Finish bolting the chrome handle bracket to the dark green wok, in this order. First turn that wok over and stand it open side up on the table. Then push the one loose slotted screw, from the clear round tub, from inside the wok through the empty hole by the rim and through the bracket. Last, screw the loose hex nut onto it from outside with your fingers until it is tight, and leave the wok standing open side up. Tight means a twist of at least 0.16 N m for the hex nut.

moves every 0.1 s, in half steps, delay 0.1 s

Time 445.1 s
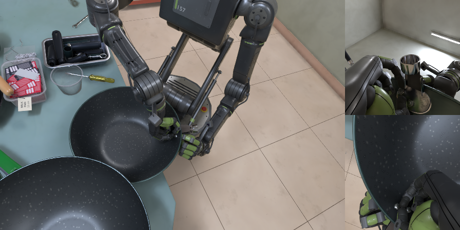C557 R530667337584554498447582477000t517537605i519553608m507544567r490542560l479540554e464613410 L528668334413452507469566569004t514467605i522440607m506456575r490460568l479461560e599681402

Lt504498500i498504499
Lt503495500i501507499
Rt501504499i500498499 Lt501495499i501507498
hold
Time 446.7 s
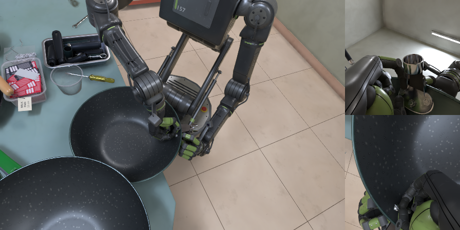C557 R530667337584554498447582477000t515538606i519551608m507544567r490542560l479540554e464613410 L528668334413452506469565569000t509464605i526444607m506456575r490460568l479461560e599681402

Lt507503500i494495501
Lt509502500i492495501
Rt502503499i501498499 Lt507501500i494498501
Lt505499500i497502500
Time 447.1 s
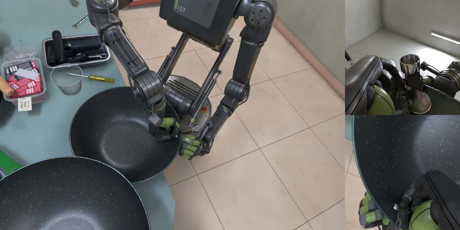C557 R530667337584554498447582477000t516539606i519551607m507544567r490542560l479540554e464613410 L528668334413452506469566569004t515466605i520439607m506456575r490460568l479461560e599681403

Lt504497499i500506499
Ri500497499 Lt503495500i501508499
Lt501496500i501507498
hold
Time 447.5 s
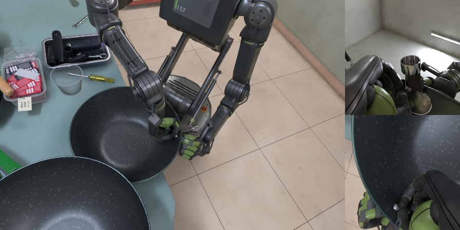C557 R530667337584554498447581477000t516539606i520551608m507544567r490542560l479540554e464613410 L529668334413452507469566568000t518463605i518442608m506456575r490460568l479461560e599681402

Lt499498499i502505497
Lt498497499
Lt498497499i503506498
Lt498497500
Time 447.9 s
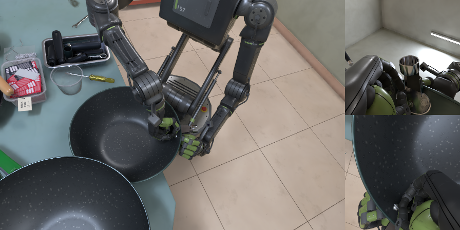C557 R530667337584554498447582477000t516539606i519551608m507544567r490542560l479540554e464613410 L528667334413452507469566569000t516461604i520444608m506456575r490460568l479461560e599681402

Lt497497499i502505498
Li501505498
Lt498497499i501505498
Rt502503499 Lt499499500i501504499
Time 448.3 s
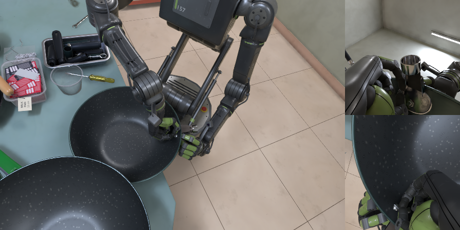C557 R530667337584554498447582477000t516539606i519551608m507544567r490542560l479540554e464613410 L528668334413452506469566569000t513461605i524445608m506456575r490460568l479461560e599681402

Lt497502500i502500499
Lt495504500i503497499
hold
Lt501503501i500496501
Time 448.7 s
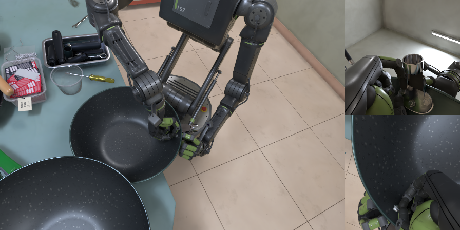C557 R530667337584554498447582477000t515539606i519551608m507544567r490542560l479540554e463613410 L528668334413452506469565569000t509463605i526445606m506456575r490460568l479461560e599681402

Lt506503500i496495501
Lt509503500i493495501
Lt499500500i501500500
Lt499500501i500500501r500500499
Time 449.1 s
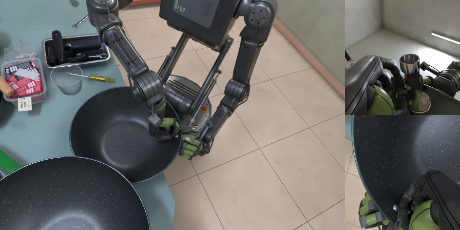C557 R530667337584554498447582477000t516540606i519551608m507544567r490542560l479540554e464613410 L528668334413452507469566569003t514466605i521440607m506456575r490460568l479461560e599681403

Lt503502501i498498501m500501499
Lt505503501i494496501
Lt503503501
Ri500498499 Lt504503501i497497501
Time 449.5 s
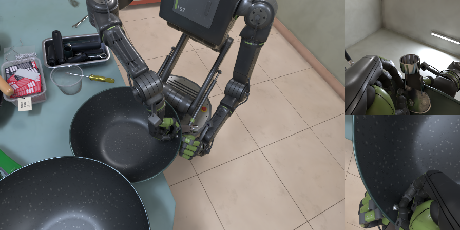C557 R530667337584554498447582477000t516540606i519551608m507544567r490542560l479540554e464613410 L528668334413452506469566569004t514467605i519438607m506457575r490460567l479461560e599681402

Rt502499499i500502499m500500502r500500502l500500502 L498496501499502498500t504503501i497498501
R498496501t502495501i499508500m500501503r500501503l501498503 Lt505503501
Rt502493502i499510500m500499507r500501504l501498503 L498496501
Rt502493502m500498504r500500502l501499503 L498496501497502500500t504503501i498499501
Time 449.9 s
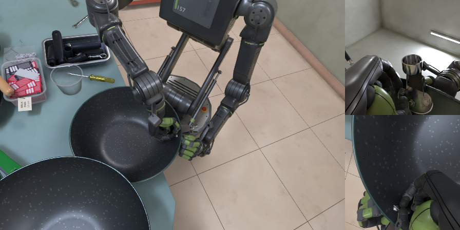C557 R530667337584554498447582477000t516537606i519556608m507545570r490542562l479539556e464613410 L528668334412452507470566569006t516468606i518437607m506457574r490460567l479461560e599681402

R500496500t501496499m500499503r500500502l500500502 Lt504502501
R500494497t500499499r500499501 L500496500500502500500t502501501
R500494497r500499501l500500501 L500496500500502500500i499500500
R500494497496498498500r500499501 L499496498499502498500t500500501
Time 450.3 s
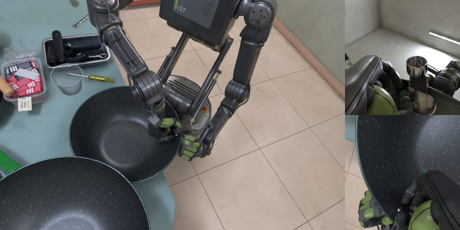C557 R530666336584554498447582477005t518532607i518561608m507543574r490542564l479539559e464613409 L528668334413452509471567568008t520470607i518436608m506457574r490460567l479461560e599680401

R500494497484494499500 L499498498t499500500i499501500
R499496498476488501500r500499501 L500498500t498499500i499501500
R500498500471486502500 Lt498499499i500501499
R500500503471486502500 Lt498499499
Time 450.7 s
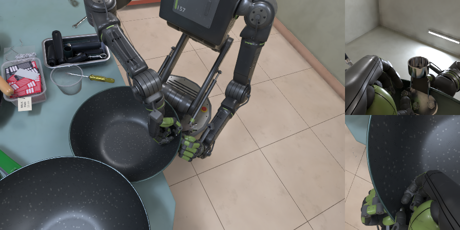C557 R530666334584554496449578463005t518532607i518561608m507543574r490541566l479539559e462613411 L528668333412453510472567568008t519470607i518437608m506457574r490460567l479461560e599680400

R500500503471486502500
R500498503470486500500
R500498503472486499500
R498498504473486500500
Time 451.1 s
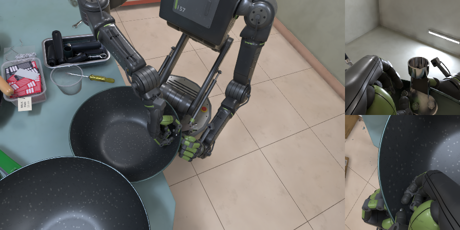C557 R530666334584554493453566442005t518532607i518561608m507543574r490540566l479539559e456615414 L528668333412453510472567568007t517469606i518437607m506457574r490460567l479461560e599680400

R498498504471486502500
R500498503470486500500
R500498503473486500500
R500498503471486502500e485512514
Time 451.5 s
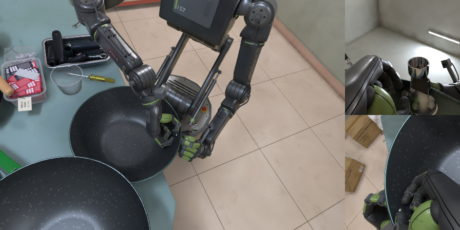C557 R530666334584553490459551424005t518532607i518561608m507543574r490540566l479539559e452618417 L529668333412453510472567568007t517469606i518437607m506457574r490460567l479461560e599680400

R500498503470486500500
R500498503474488499500
R500500503487494500500
hold
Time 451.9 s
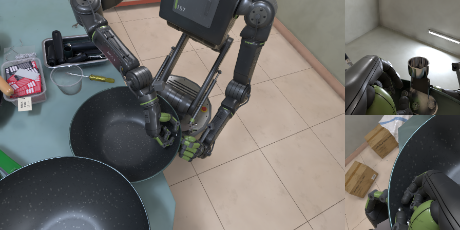C557 R530666334585552488467535412005t518532607i518561608m507543574r490540566l479539559e449621420 L528668333412453510472567568007t517469606i518437607m506457574r490460567l479461560e599680400

hold
hold
R500500503
R500502503502498499500
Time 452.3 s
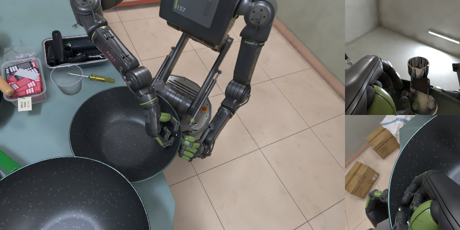C557 R530666334585551488467534412005t518532607i518561608m507543574r490540566l479539559e449622421 L528668333412453510472567568007t517469606i518437607m506457574r490460567l479461560e599680400

R501502502503496498500 L501496504
R501498502504496499500
R501498502504496499500 L501498504
R500498500503496498500
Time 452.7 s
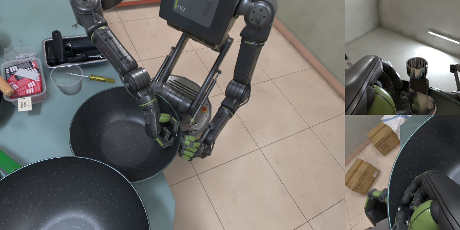C557 R530667334586551492470537412005t518532606i518561608m507543574r490540566l479539559e449621420 L529667333412453510472567568007t517469606i518437607m506457574r490460567l479461560e599680400

hold
hold
hold
Rt500505500i500495500 Lt500496500i500505500
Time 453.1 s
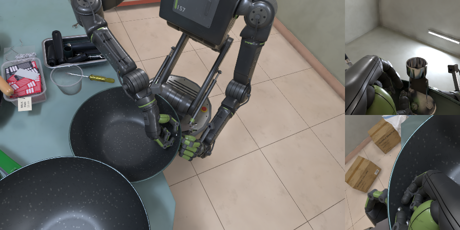C557 R530667334586550494472539412005t518532607i518561608m507543574r490540566l479539559e450622420 L529667334412453510472567568007t517469606i518437607m506457574r490460567l479461560e599680400

R501498504 L498498504
Rt500502500i501495500 Lt500496500
R500498503t500497500i501495500 Li500505500
Rt500499499i500498499 L498498501t500498500
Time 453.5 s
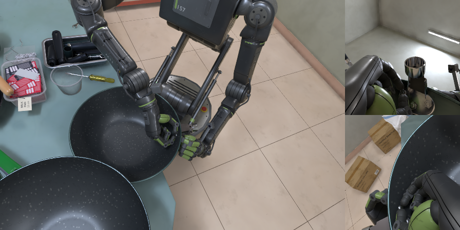C557 R530667335586550494471538412000t518535607i519557609m507543574r490540566l479539559e450622420 L529667334412453510472567568001t517465606i518442608m506457574r490460567l479461560e599680400

Rt500501498i500498498m500500498r500500498l500501498 Lt500502500i500499500
Rm500500497r500500497l501500497 Lt500499498i500501498m500500499r500499498l500500498
Rt500504499i500498499m500500497r500500497l501500497 Li500501499m500500497r500500497
Rm500500497r500500497l501501498 Lt500498499i500503499r500500497l501500497
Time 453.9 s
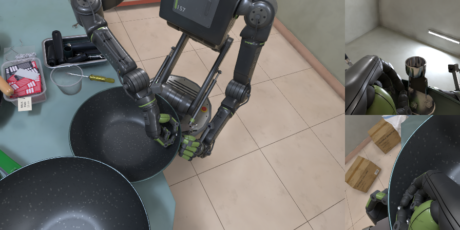C557 R530667335586550494471539412000t518535606i519556608m507543571r490540563l479539557e450622420 L528668334412453510472567568000t517465606i519443607m506457574r490460566l478461559e599680400

Rt500503499m500500497 Li500502500m500500497r500500497
Rr500501498l500501499 Lm500500497r500500497l501499498
Lr500499498l500499498
hold
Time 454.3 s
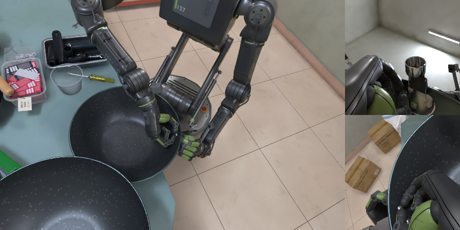C557 R530667335586550494471538412000t517535606i519556608m507543568r490541561l479540555e450621420 L528668334412453510472567568000t517465606i519444607m506457569r490460562l479460556e599680400

Lt500497499i500503499m500500501r500500501l500500501
Lt500500499i500497500m500500502r500501502l500501502
Lt500502500i500495500m500500503r500501503l500501503
Lm500500503r500500503
Lt501502500m500499503r500500503l501500502
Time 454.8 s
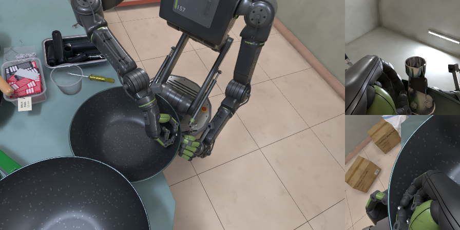C557 R530667335586550494471538412000t517535606i519556608m507543568r490541561l479540555e450622420 L528668334412453510472567568002t517466605i519441607m506457572r491460564l479461558e599680400

Lm500499503l501500502
Lr500500502
Lt501499500i500502500m500500502l500500502
Lt500498500i500504499r500500501
Lt500495500i500507499r500500501
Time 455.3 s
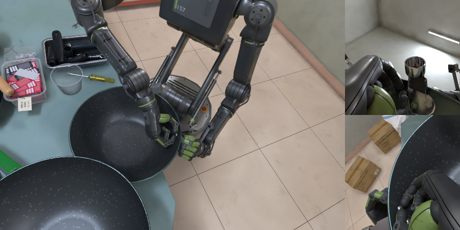C557 R530667335586550494471538412000t517535606i519556608m507543568r490541561l479540555e450622420 L528667334412453510472567568004t518467605i519440608m506456575r491460567l479461560e599680400

Lt499495499i501507499m500500501
hold
Lr500500501
Lt498496498i501504498
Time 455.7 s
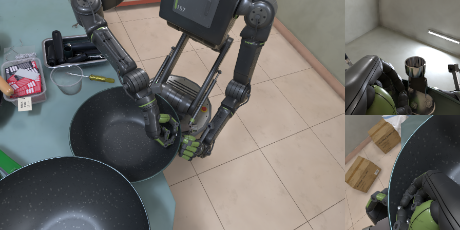C557 R530667335586550494471538412000t517535606i519556608m507543568r490541561l479540555e450621420 L528668334412453510472567568000t518465606i519445608m507456576r491460568l479461561e599680400

Lt497496498i502504498
Lt497495498i503504498
Lt497495498l500500501
Lt498494498i502505498
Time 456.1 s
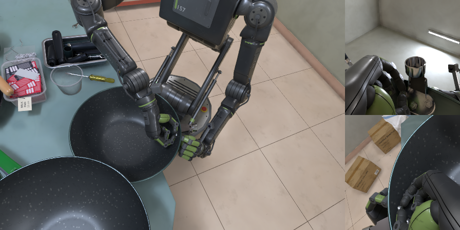C557 R530667335586550494471538412000t517535606i519556608m507543568r490541561l479540555e450621420 L528668334412453510472567568000t515464606i521445608m507456576r491460569l479461561e599680400

Lt499494498
Lt498498500i501501500m500499501
Lt497500500i502499500
Lt496502500i503496500
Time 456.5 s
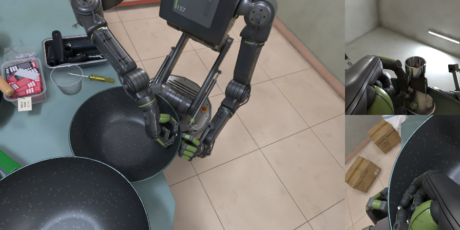C557 R530667335586550494471538412000t517535606i519556608m507543568r490541561l479540555e450621420 L528668334412453510472567568000t511463606i525447608m507456577r491460569l479461562e599680400

Lt498502500
Lt503503500i499495500
Lt507503499i494496500
Lt509503500i491497500
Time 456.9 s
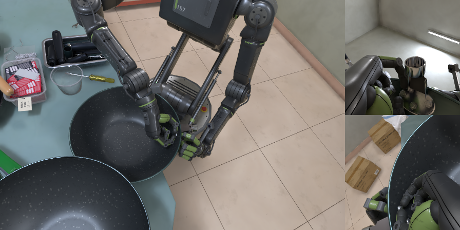C557 R530667335586550494471538412000t517535606i519556608m507543568r490541561l479540555e450622420 L528667334412453510472567568000t509464606i527443607m507455577r491460569l479461562e599680400

Lt507501500
Rt501502499m500501499l500500499 Lt504499500i497503500
Lt501496499i500506499
Lt500495499i501507499
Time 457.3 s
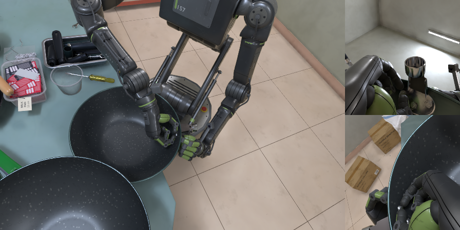C557 R530667335586550494471538412000t517535606i519556608m507544568r490541561l479540555e450622420 L528668334412453510472567568004t518466605i518441608m507455577r491460569l479461562e599680400

hold
Lt499496499
Lt498495498i501504498
Li502504498
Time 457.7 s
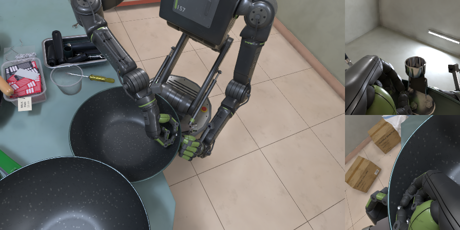C557 R530667335586550494471538412000t518535606i519556608m507544567r490541560l478540554e450622420 L528668334412453510472567568001t518465606i519444608m507455577r491460569l479461562e599680400

Lt497495498i503505498
Lt497494498i503505498
Li502505498
Lt498494498i501505498
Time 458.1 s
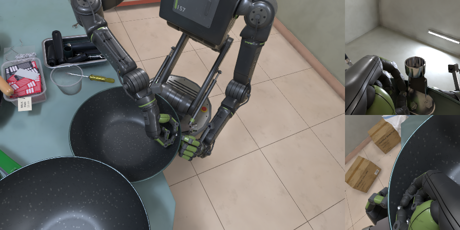C557 R530667335586550494471538412000t518535606i519556608m507544567r490541560l478540554e450622420 L528668334412453510472567568000t514464606i522445608m507455577r491460569l479461562e599680400

hold
Lt498500500i502500500
Lt497502500i503497500
Li503496500
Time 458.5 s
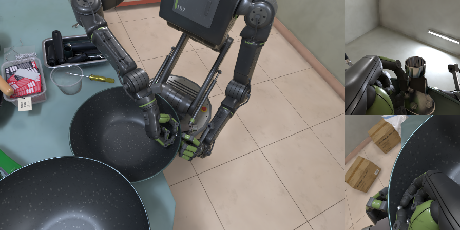C557 R530667335586550494471538412000t518535606i519556608m507544567r490541560l478540554e450622420 L528668334412453510472567568000t510462606i525447608m507455577r491460569l479461562e599680400

Lt500503500i500496500
Lt505503500i496496500
Lt509503500i493496500
Lt509502500i493497500
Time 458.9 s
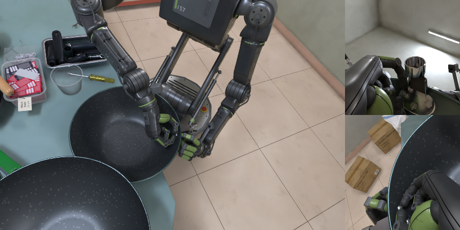C557 R530667335586550494471538412000t518535606i519556608m507544567r490541560l478540554e450622420 L528668334412453510472567568002t510465606i525442608m507455577r491460569l479461562e599680400

Lt505500499i495501499
Lt502497499i499505499
Lt500495499i500507499
Lt499495499i501506499
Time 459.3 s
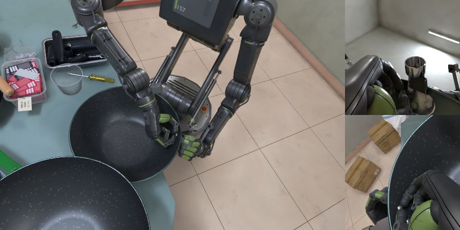C557 R530667335586550494471538412000t518535606i519556608m507544567r490541560l478540554e450622420 L528668334412453510472567568003t518466605i518442607m507455577r491460569l479461562e599680400

hold
Lt498496498
Li502505498
Lt497495498
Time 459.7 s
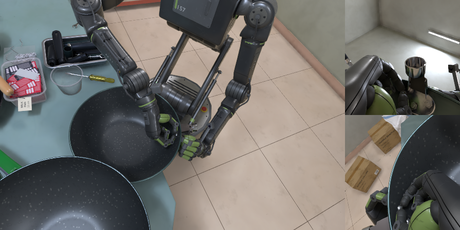C557 R530667335586550494471538412000t518535606i519556608m507544567r490541560l478540554e450622420 L528668334412453510472567568000t517465606i519444608m507455577r491460569l479461562e599680400

Li503505498
Lt497494498i502506498
Li502506498
Lt499494499
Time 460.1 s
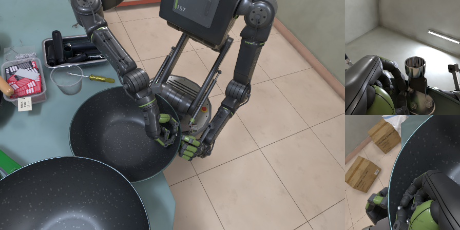C557 R530667335586550494471538412000t518535606i519556608m507544567r490541560l478540554e450622420 L528668334412453510472567568000t513464606i523445608m507455577r491460569l479461562e599680400

Lt498499500i501501500
Lt497501500i503498500
Lt496502500i503497500
Lt499503500i502496500
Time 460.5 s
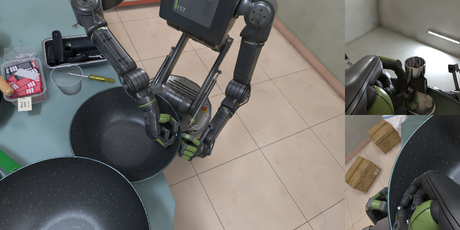C557 R530667335586550494471538412000t518535606i519556608m507544567r490541560l478540554e450622420 L528668334412453510472567568000t510462606i525447608m507455577r491460569l479461562e599680400

Lt503503500i497495500
Lt508503499i493495500
Lt509502500i492497500
Lt507501500i495500500
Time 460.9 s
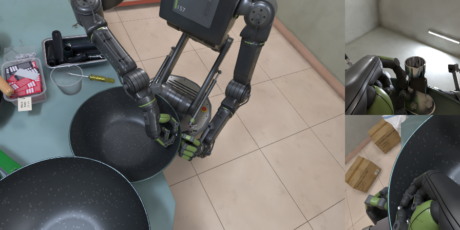C557 R530667335586550494471538412000t518535606i519556608m507544567r490541560l478540554e450622420 L528668334412453510472567568003t512466606i524441608m507455577r491460569l479461562e599680400

Lt503498499i498504499
Lt501496499i500506499
Lt500495499i501507499
Lt499496499
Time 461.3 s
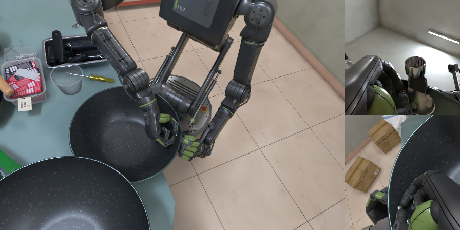C557 R530667335586550494471538412000t518535606i519556608m507544567r490541560l478540554e450622420 L528668334412453510472567568001t518465605i519443607m507455577r491460569l479461562e599680400

hold
Lt498495498
Lt498495498i502505498
Lt497495498
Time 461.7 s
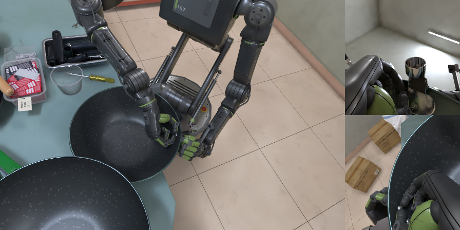C557 R530667335586550494471538412000t518535606i519556608m507544567r490541560l478540554e450622420 L529668334412453510472567568000t517465606i519444608m507455577r491460569l479461562e599680400

Lt497494498i502505498
Li502506497
Lt498494499
hold
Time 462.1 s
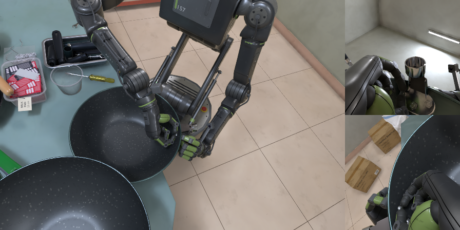C557 R530667334586550494471538412000t518535606i519556608m507544567r490541560l478540554e450622420 L528668334412453510472567568000t513463606i523446608m507455577r491460569l479461562e599680400

Lt497500500i502500500
Lt496502499i503497500
Lt497503499
Lt502503500i500495500
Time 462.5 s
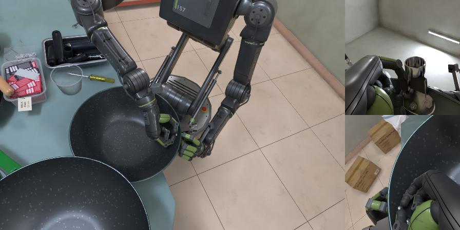C557 R530667335586550494471538412000t518535606i519556608m507544567r490541560l478540554e450621420 L528668334412453510472567568000t509462606i526446608m507455577r491460569l479461562e599680400

Lt507503500i495495500
Lt509503500i492496500
Lt508502500i493499500
Lt504499500i496502500
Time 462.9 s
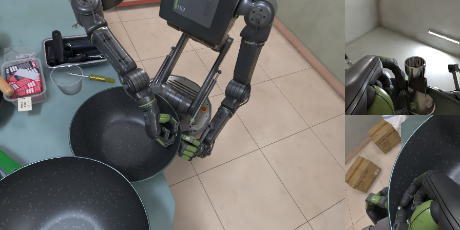C557 R530667335586550494471538412000t518535606i519556608m507544567r490541560l478540554e450622420 L528668334412453510472567568004t514466605i522440608m507455577r491460569l479461562e599680400

Lt501497499i499505499
Lt500495499i501507499
Lt499496499
Ri501497498 Lt499496499
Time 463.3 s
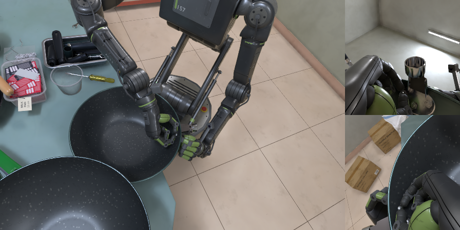C557 R530667335586550494471538412000t518535606i519556608m507544567r490541560l478540554e450622420 L528668334412453510472567568001t518465605i519443607m507455577r491460569l479461562e599680400

Li501504498
Lt499495498i502505498
Lt498495498
Lt497495498i502505498
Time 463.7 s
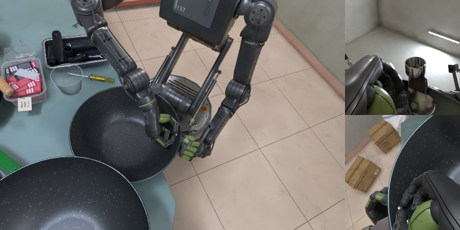C557 R530667335586550494471538412000t518534606i519556608m507544567r490541560l478540554e450622420 L529668334412453510472567568000t516465606i520444608m507455577r491460569l479461562e599680400

Li502506498
Lt498494499
hold
Lt497499500i502501500
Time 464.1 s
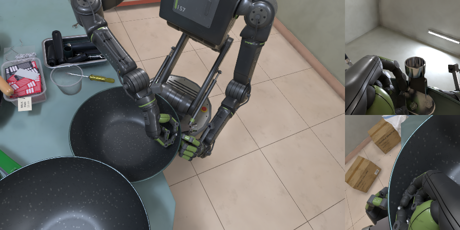C557 R530667335586550494471538412000t518534606i519556608m507544567r490541560l478540554e450622420 L528668334412453510472567568000t513463606i524446608m507455577r491460569l479461562e599680400

Lt496501499i503498499
Lt496502499i503497499
Lt499503500i501496500
Lt505503500i497496500
